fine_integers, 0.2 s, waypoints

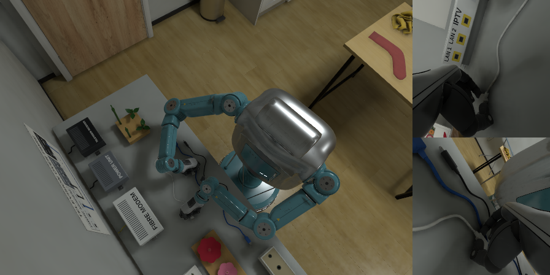R 367 -213 798, 4 31 -95, -97 24 3, 2, tips 18 35 106, 19 60 108, 6 44 70. L 522 -64 799, 20 37 -91, -92 39 -4, 5, tips 17 -32 106, 18 -60 108, 6 -44 72. Base. Camera 641 37 2182, -31 -22 -93, -70 72 6
36711,-21337,79790,-17747,22884,3219,163,1762,3503,10608,1860,5964,10771,642,4368,7033,52248,-6418,79862,-15272,22776,2891,479,1721,-3197,10604,1810,-5987,10763,624,-4366,7198,0,0,0

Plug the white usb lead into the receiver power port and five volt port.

36768,-21288,79916,-17736,22880,3205,0,2061,5661,9135,2322,3765,9219,640,4364,6914,52253,-6404,79953,-15148,22856,2900,0,2033,-5475,9245,2319,-3782,9309,624,-4366,6903,8,10,3
